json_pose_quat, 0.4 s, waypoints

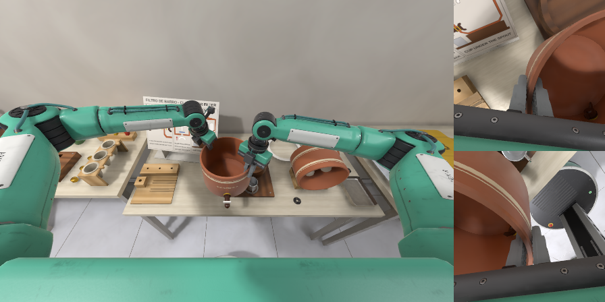R 468 -83 265, -19 16 -97, -64 -77 0, 9. L 611 83 265, 20 -15 -97, -63 -77 -1, 9. Base. Head 0 48. Camera 138 0 766, 66 0 -75, 0 -100 0
{"right": {"position": [0.468, -0.083, 0.265], "rotation": [0.042, -0.932, 0.339, 0.119], "gripper": 0.009}, "left": {"position": [0.611, 0.083, 0.265], "rotation": [0.039, 0.934, -0.335, 0.121], "gripper": 0.009}, "base": [0.000, 0.000, 0.000], "head": [0.000, 0.838]}

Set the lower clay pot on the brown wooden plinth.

{"right": {"position": [0.494, -0.154, 0.271], "rotation": [0.045, -0.926, 0.356, 0.119], "gripper": 0.000}, "left": {"position": [0.642, 0.009, 0.272], "rotation": [0.042, 0.925, -0.356, 0.124], "gripper": 0.000}, "base": [0.000, 0.000, -0.001]}
